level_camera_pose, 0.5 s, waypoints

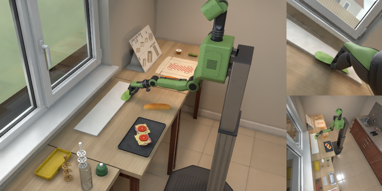R -64 1252 1927, -38 92 11, -86 -39 34, 0, tips 14 38 126, 17 50 125, 6 44 74, -10 40 66. Base. Camera 1281, 1 55 84, 100 -2 0
R484813732462592511414461534000t500500500i500500500m500500500r500500500 B500500500

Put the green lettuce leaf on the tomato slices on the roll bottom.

R480802733465593509413464535000t501511497i501493498m500500495r500501496
